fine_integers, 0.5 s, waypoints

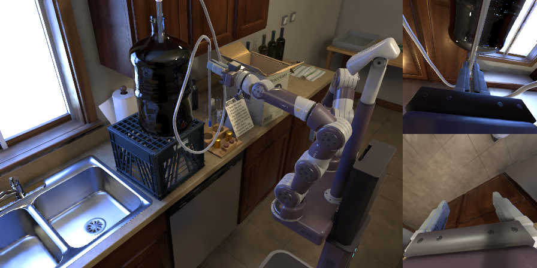R 201 -421 994, 8 -14 -99, 40 91 -10, 94. L 449 212 1545, 98 6 17, -6 100 -1, 9. Base. Camera -273 1071 2012, 55 -61 -57, -74 -67 -1
20110,-42143,99428,6094,29677,-1844,9400,44863,21200,154505,-496,13998,379,937,0,0,0

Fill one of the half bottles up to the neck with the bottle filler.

31530,-41319,103664,5470,26009,-3494,9400,46149,7346,154452,1936,13883,-2340,0,-17,-26,0
